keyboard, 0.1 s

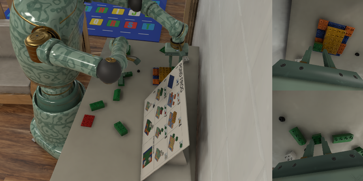R -76 1018 1076, 0 100 0, 2 0 -100, 25. L 199 990 1159, 1 100 0, -100 1 4, 36. Base. Camera 1790, 0 71 70, 100 0 0

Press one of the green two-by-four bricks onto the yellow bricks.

R> x25 L> a16 r9 w12
